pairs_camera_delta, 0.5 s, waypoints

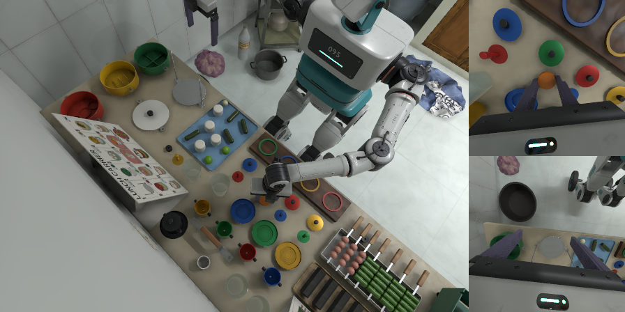R -126 -486 1123, -4 41 91, 70 66 -27, 128. L 114 161 1063, -4 41 91, 100 8 1, 47. Base. Camera 1045, 4 -41 -91

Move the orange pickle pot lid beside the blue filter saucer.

R: position x=+0 y=+0 z=+0 | L: position x=+0 y=+0 z=+0 rotation rx=-0.3 ry=-0.1 rz=+0.1 grip=+12 | base forward=+0 left=+0 turn_left=+0.0
